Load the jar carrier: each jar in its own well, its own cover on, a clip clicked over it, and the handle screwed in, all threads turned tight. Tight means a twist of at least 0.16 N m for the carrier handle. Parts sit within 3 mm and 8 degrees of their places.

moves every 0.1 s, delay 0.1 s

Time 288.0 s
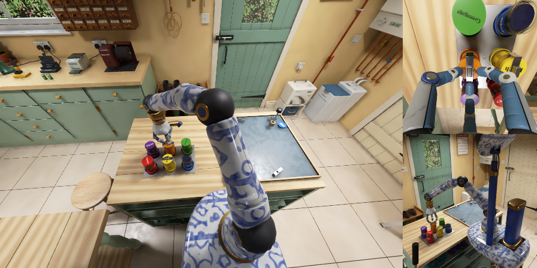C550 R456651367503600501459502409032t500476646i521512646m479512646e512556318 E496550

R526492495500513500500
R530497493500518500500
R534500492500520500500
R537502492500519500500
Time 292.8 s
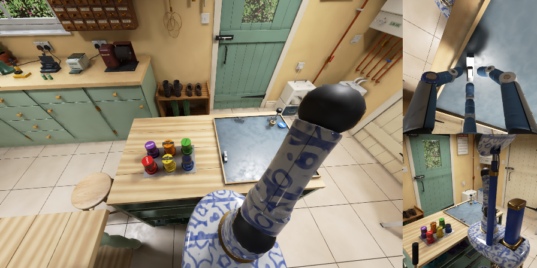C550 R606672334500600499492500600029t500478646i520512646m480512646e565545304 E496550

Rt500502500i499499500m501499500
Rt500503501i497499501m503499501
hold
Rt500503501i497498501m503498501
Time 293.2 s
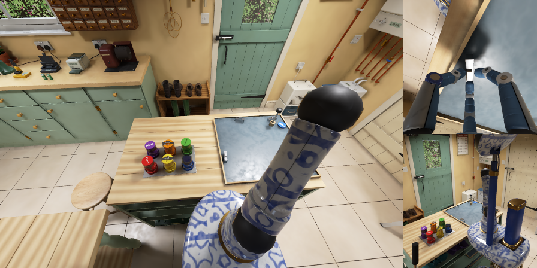C550 R606674334500600500492500600021t500483646i516509646m484509646e566546305 E496550

Rt500504498i496497498m504498498
Rt500509496i490494495m510494495
hold
R500498500t500509496i489494494m511494494
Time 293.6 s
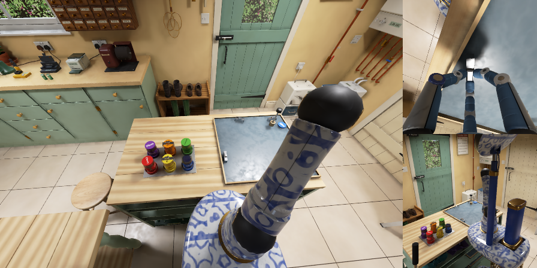C550 R606674334500600500492500600013t500486646i513507646m487508646e566546305 E496550

R500490500t500510495i487492493m513492493
R497481500t500511495
R484477502i487492492
R469478506500501500500
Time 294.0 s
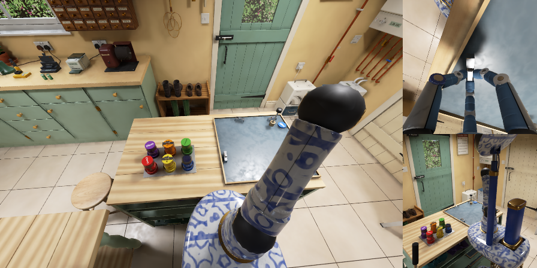C550 R605670334500600500492500600011t500487646i512507646m489507645e564544303 E496550

R457481508500503500500
R449484509500505501500
R445487509500506501500i486491492m513492492
R444489510500505501500t500511494
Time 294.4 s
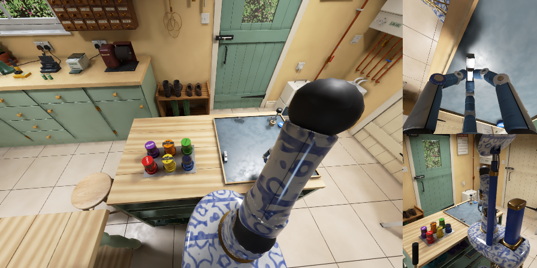C550 R589662337500600500496500600010t500487646i512507645m489507645e553538296 E496550

R444490510500505500500
R443491510500505501500t500511495i487492492m512492493
R444491510500505501500
R445491510500504501500
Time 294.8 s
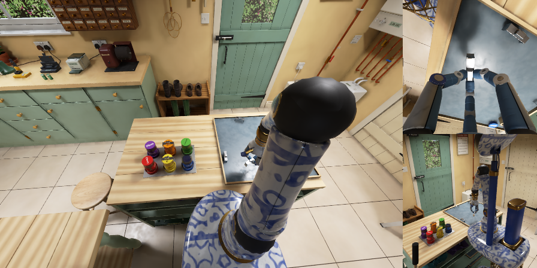C550 R565657341501600500504500600010t500487646i512507646m489507645e543535290 E496550

R444491510501504501500
R444490510501505501500t500509495i489493493m511494494
R444490510500505501500t500509496i490493494m510494495
R444491510500505501500t500508496m509495495
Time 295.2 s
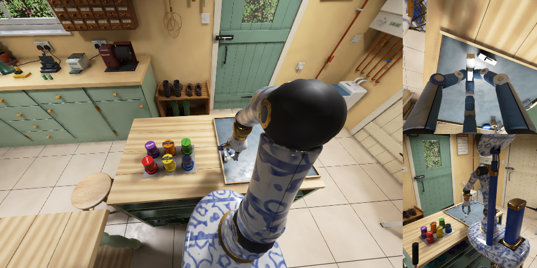C550 R541653345501600500511499599010t500487646i512507646m488507645e536534287 E496550

R444491510500505501500m509494495
R444491510500504501500i491493495
R444491510500504501500
R444491510500505501500
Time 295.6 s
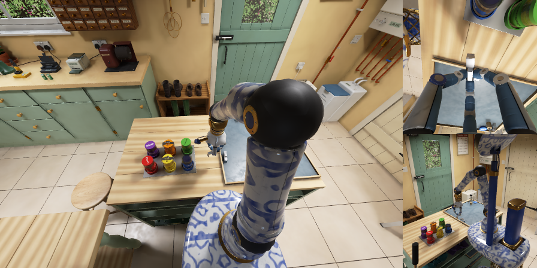C550 R517649349501600500517500598011t500487646i512507646m488507646e530534288 E496550

R444491510501505501500i491494495m508495496
R445491510501504501500
R444491510500504501500t500507496
R444491510500505501500
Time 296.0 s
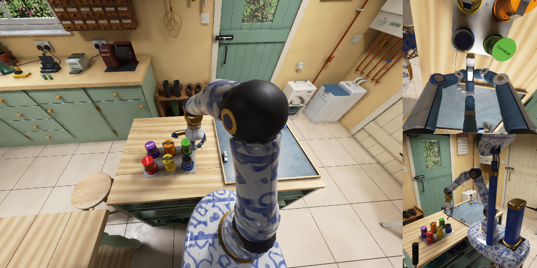C550 R493646354501600500524499597011t500487646i512507646m488507646e522537293 E496550

R444491510500505501500
R445491509501504500500t500509496i490493494m510494495
R445491510501504500500t500511495i488492492m512493493
R444491510501505501500i487491492
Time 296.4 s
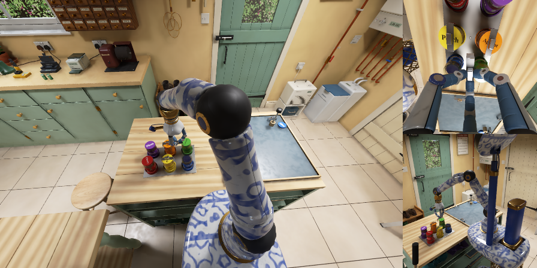C550 R469642358501600500531500595011t500487646i512507646m488507646e511543298 E496550

R444494510500505501500
R445498509500505501500t500510495i488492493m511493494
R449505509501505501500i489492493m510493494
R457512508501503501500i489493494
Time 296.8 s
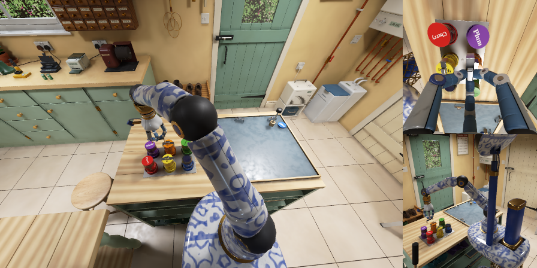C550 R445639362502600500538500593010t500487646i512507646m489507646e498553305 E496550

R471517505t500509496m510494495
R485519503
R495512502i490493494
R499504501
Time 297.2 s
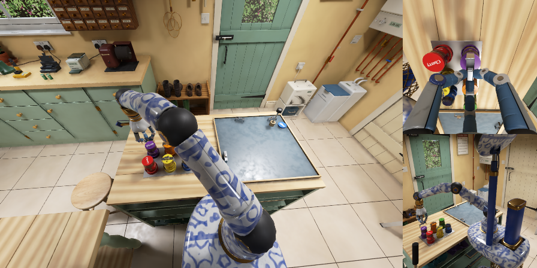C550 R432646364502600500540499592011t500487646i512507646m489507646e489564309 E496550

Rt500508496i491493495m508495495
Rt500507497i492494496m507495496
Ri493494496
Rm506496497
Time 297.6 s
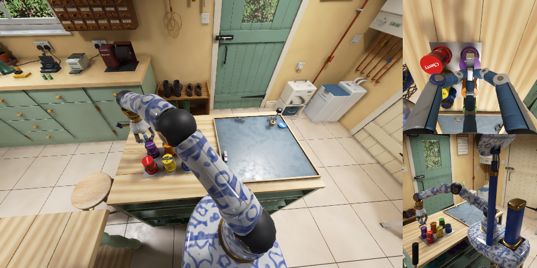C550 R432647364501600500540499592011t500487646i512507646m489507646e488564309 E496550

Rt500506497i493495496
Rm505497497
Ri494496496m504497497
Ri494496497
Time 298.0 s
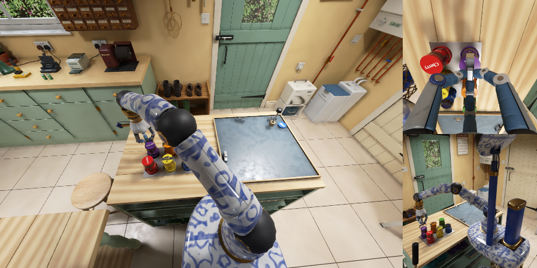C550 R432647364501600500540499592011t500487646i512507646m488507646e489564309 E496550

Ri493495496m506496497
Rt500509495i490493494m509494495
R501502501499501500500t500510495i488492493m511493494
R503505501498501499500
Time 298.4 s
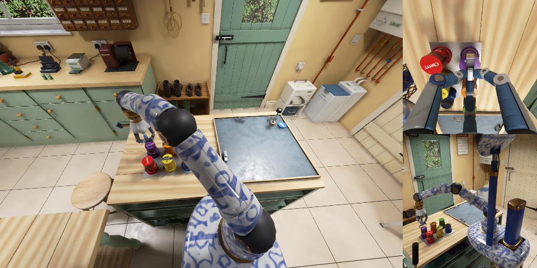C550 R432647364501600500540499592011t500487646i512507646m488507645e489564309 E496550

R503509501498500499500t500511494i487491492m512492493
R502512500
R501513500
R500513500
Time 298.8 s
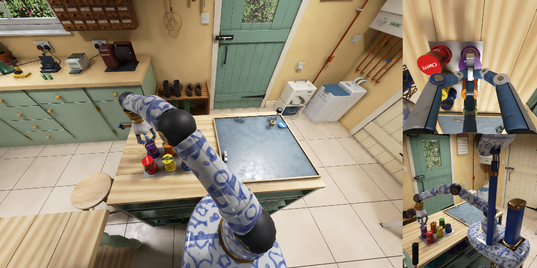C550 R433650364502600498540501591010t500487646i512507646m489507645e488566311 E496550

R500512500
R500511499
R500509500
R500509500
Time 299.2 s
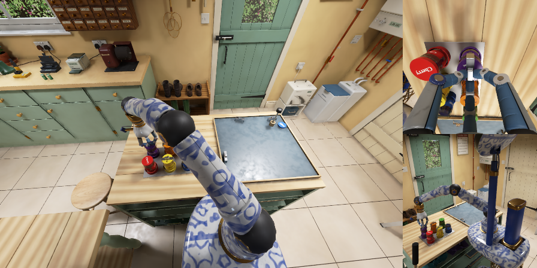C550 R433656364502600498541501591010t500488646i512507646m489507645e487568312 E496550

R500512500t501513494i486490492m514492492
R500515500t500514493i483490490m517491490
R500514500i482490489m517490489
R500508499t500515492
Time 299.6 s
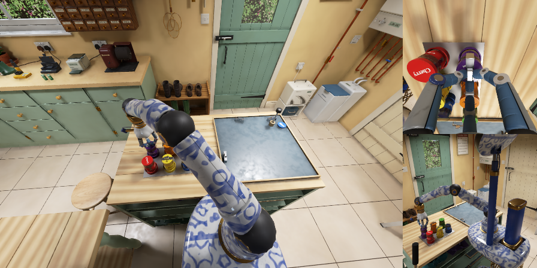C550 R432657365501600499541501591010t500487646i512506645m489506645e487568312 E496550

R499503499
R499500500
R500496500
R500493500
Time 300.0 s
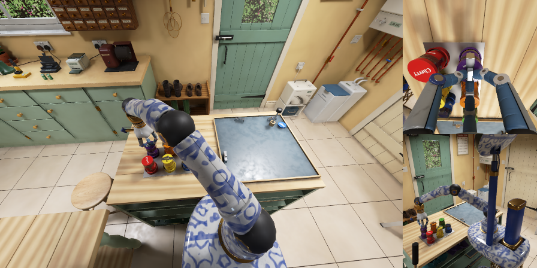C550 R433656365501600498540501591009t500488645i511507645m489506645e487568312 E496550

R500492500
R500494500
hold
hold
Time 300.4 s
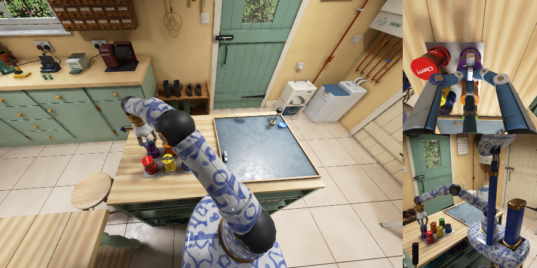C550 R433654364502600498540501591009t500488645i511507645m489506645e488567311 E496550

hold
R501503499
R501506499t500511495i486491492m513493492
R500504500t500504499i495497498m505497498
Rt500499500i501500500m499500500
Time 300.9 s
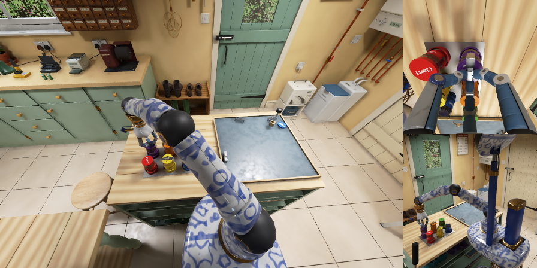C550 R433656364502600498540501591010t500487646i512507645m489506645e487568311 E496550

R500498500i501501500m499500500
R500498500t500498499i501501499m499501499
Rt500498499i501501499m499501499
Rt500494500i505503500m495503500
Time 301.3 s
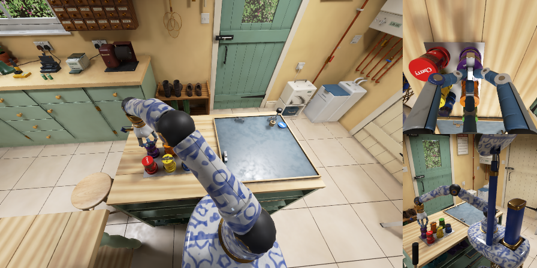C550 R433656364502600498540501591014t500485646i513508646m487507645e487568311 E496550

Rt500493501i506503501m494503501
Rm494503501
R500498500t500496501i503501501m496502501
R501488500t500497500i503501501m497502501
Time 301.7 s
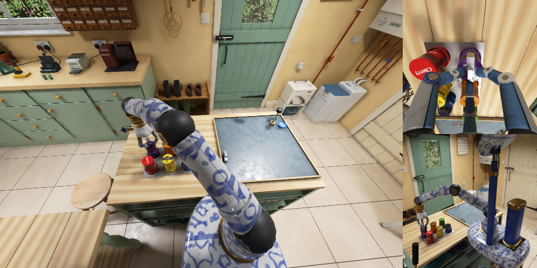C550 R433655364502600498540501591027t500478646i518511646m482510646e487568311 E496550

R504478499
R513475499m498501500
R522477499500499500500t500499500m499501500
R528484498499493500500
